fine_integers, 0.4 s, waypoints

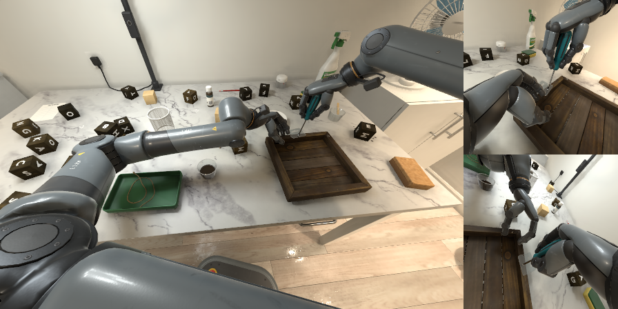R 618 -144 130, -1 -2 -100, 32 95 -3, 2, tips 24 35 122, 25 62 125, 6 46 119, -14 43 56. L 560 -73 66, -14 -71 -69, -98 22 -3, 34, tips 17 -22 124, 26 -72 125, 6 -72 124, -15 -72 122. Base. Head 13 50. Camera 122 17 443, 63 14 -76, 22 -98 0
61820,-14418,12964,-5145,-30916,414,209,2356,3520,12185,2480,6152,12520,560,4604,11884,-1360,4319,5623,56043,-7298,6585,15152,-19124,6801,3407,1672,-2155,12353,2583,-7216,12451,560,-7208,12448,-1481,-7194,12154,0,0,0,2193,8664

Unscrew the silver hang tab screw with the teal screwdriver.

61785,-14340,12451,-15653,-27177,189,57,2171,5109,11590,2382,4677,12032,560,4504,11818,-1349,4324,5615,56143,-7353,5438,15189,-18929,6560,3451,1698,-2085,12373,2601,-7211,12454,560,-7205,12452,-1580,-7890,12257,1,3,-5,2189,8664
